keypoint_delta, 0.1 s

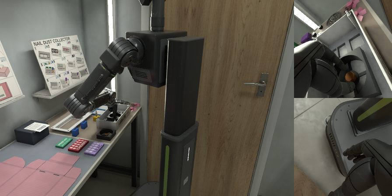R 269 927 1248, 8 82 56, -12 57 -81, 81, tips 13 -10 103, 18 89 104, 3 90 105, -11 90 102, -24 88 86. L -194 612 1261, 2 100 0, -2 0 -100, 14, tips 12 -21 105, 13 -58 105, 6 -37 62, -9 -34 55, -18 -33 48. Base. Camera 1400, 1 36 93, 100 -2 0

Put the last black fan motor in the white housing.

R500500500t500500500 L499456487498499494501499503t500500500i500500500m500500500r500501501l500500500 B500500500
